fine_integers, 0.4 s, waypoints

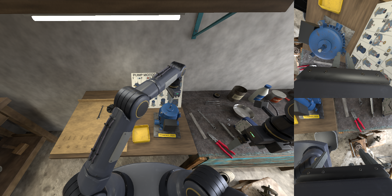R 173 -381 1171, 0 0 -100, 0 -100 0, 104. L 505 -168 1077, -1 0 -100, 96 28 0, 16. Base. Camera 52 -5 1575, 69 -2 -73, -3 -100 0
17316,-38089,117128,31400,18,26,10399,50461,-16779,107661,-18743,-25120,-6,1603,0,0,0

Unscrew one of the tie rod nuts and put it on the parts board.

17317,-38070,117131,31396,18,37,10399,50420,-16655,107617,-22327,-22097,13,1603,-14,-9,1
